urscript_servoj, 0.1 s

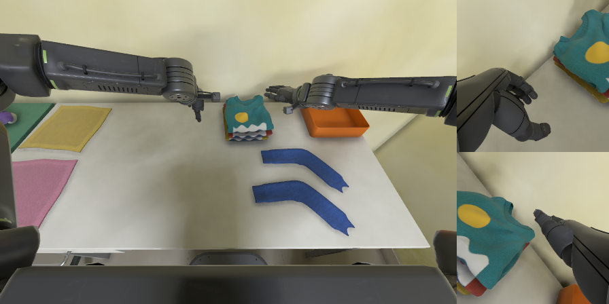R joints 108 48 -124 104 51 -31 63, 604 -177 903, 19 8 -98, 92 33 21, 25, tips 48 86 63, 22 120 82, 4 129 85, -15 122 81, -34 103 71. L joints 112 33 -117 109 63 -62 86, 554 92 931, 0 0 -100, -100 0 0, 40, tips 13 -13 104, 17 -65 105, 3 -66 105, -10 -66 102, -23 -67 92. Torso joints 651. Base. Head 0 54. Camera 127 -1 1311, 58 0 -81, 0 -100 0
servoj([1.8876, 0.8435, -2.1687, 1.8075, 0.8847, -0.5452, 1.1053]) # right
rq_move(175) # right
set_thumb([0.048, 0.086, 0.063]) # right
set_index([0.022, 0.120, 0.082]) # right
set_middle([0.004, 0.129, 0.085]) # right
set_ring([-0.015, 0.122, 0.081]) # right
set_little([-0.034, 0.103, 0.071]) # right
servoj([1.9493, 0.5713, -2.0436, 1.8944, 1.1056, -1.0839, 1.5005]) # left
rq_move(129) # left
set_thumb([0.013, -0.013, 0.104]) # left
set_index([0.017, -0.065, 0.105]) # left
set_middle([0.003, -0.066, 0.105]) # left
set_ring([-0.010, -0.066, 0.102]) # left
set_little([-0.023, -0.067, 0.092]) # left
set_torso([0.651])
set_base([0.000, 0.000, 0.0000])
set_head([-0.0016, 0.9483])

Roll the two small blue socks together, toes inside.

rq_move(101) # right
set_thumb([0.058, 0.034, 0.095]) # right
set_index([0.019, 0.098, 0.100]) # right
set_middle([0.004, 0.107, 0.101]) # right
set_ring([-0.012, 0.109, 0.093]) # right
set_little([-0.031, 0.099, 0.076]) # right
set_index([0.017, -0.066, 0.105]) # left
set_middle([0.004, -0.066, 0.105]) # left
set_little([-0.024, -0.067, 0.091]) # left
set_base([0.000, 0.000, 0.0001])
